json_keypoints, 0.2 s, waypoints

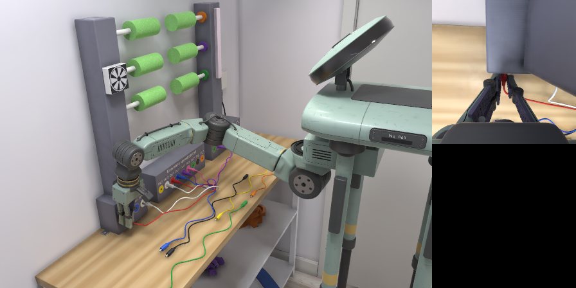R 696 357 59, 19 -4 -98, 3 -100 4, 11. Base. Camera -66 1091 753, 46 -79 -40, -87 -49 -3
{"arm": {"points": [673.2, 361.6, 176.4, 696.1, 372.9, 58.1, 696.9, 341.7, 59.4]}, "base": [0.0, 0.0, 0.000]}

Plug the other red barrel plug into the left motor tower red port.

{"arm": {"points": [672.2, 361.0, 176.2, 694.8, 380.0, 57.6, 696.1, 333.4, 59.6]}, "base": [0.1, 0.0, 0.000]}
